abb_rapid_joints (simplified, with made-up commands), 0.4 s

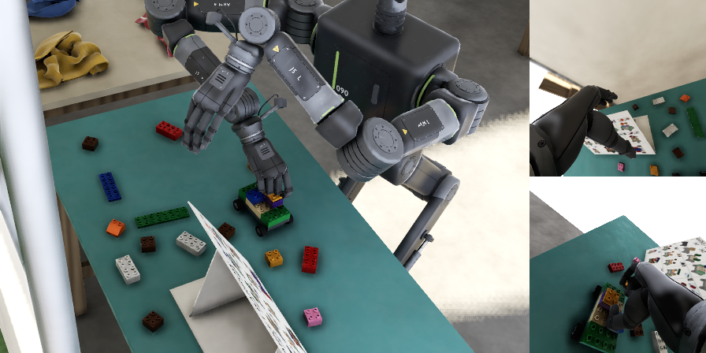R joints 94 50 -114 135 66 -30 15, 288 -47 93, -5 13 -99, 21 97 12, 26, tips 16 18 106, 17 75 108, 6 43 74, -10 40 66, -22 39 59. L joints 103 1 -60 82 56 -112 67, 501 -58 397, 0 0 -100, -100 0 0, 96, tips 15 12 123, 21 -106 124, 4 -106 125, -13 -107 122, -28 -104 102. Torso joints 258. Base. Camera 1291 727 1341, -56 -45 -69, -68 73 8
T_ROB_R: MoveAbsJ [93.7,50.0,-113.7,134.6,65.9,-29.9,14.9], v10, fine, tool0;
T_ROB_R: g_MoveTo 26.0;
T_ROB_R: Set_thumb [16.2,18.4,106.5];
T_ROB_R: Set_index [16.7,75.4,107.7];
T_ROB_R: Set_middle [6.4,43.4,74.2];
T_ROB_R: Set_ring [-9.8,40.1,66.0];
T_ROB_R: Set_little [-21.6,39.1,59.3];
T_ROB_L: MoveAbsJ [103.1,1.1,-60.0,82.1,55.9,-111.7,66.8], v10, fine, tool0;
T_ROB_L: g_MoveTo 96.0;
T_ROB_L: Set_thumb [15.1,12.0,123.1];
T_ROB_L: Set_index [21.1,-105.7,124.2];
T_ROB_L: Set_middle [4.0,-106.2,125.3];
T_ROB_L: Set_ring [-12.5,-106.9,121.6];
T_ROB_L: Set_little [-28.1,-104.4,102.2];
Set_torso [257.8];
Set_base [0.0,0.0,0.0];

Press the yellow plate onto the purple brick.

T_ROB_R: MoveAbsJ [91.4,56.1,-115.3,134.8,68.0,-18.2,6.5], v80, fine, tool0;
T_ROB_R: g_MoveTo 26.1;
T_ROB_R: Set_thumb [16.1,18.3,106.5];
T_ROB_R: Set_index [16.9,75.0,107.6];
T_ROB_R: Set_middle [6.4,43.4,74.3];
T_ROB_R: Set_ring [-9.8,40.1,66.1];
T_ROB_R: Set_little [-21.6,39.4,59.8];
T_ROB_L: MoveAbsJ [103.0,1.2,-60.0,82.1,55.9,-111.6,66.7], v10, fine, tool0;
Set_base [0.0,0.2,0.0];
